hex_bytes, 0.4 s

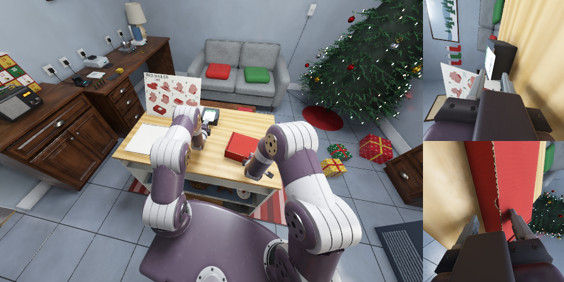R 221 690 401, 22 74 64, 24 -68 70, 70. L -33 666 671, 19 25 95, -5 97 -25, 36. Base. Head 21 52. Camera 1544, 0 78 62, 100 0 0

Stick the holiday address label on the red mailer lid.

60185677D80679985C4107DD7B195E7FE7FC81BD61800800800800800
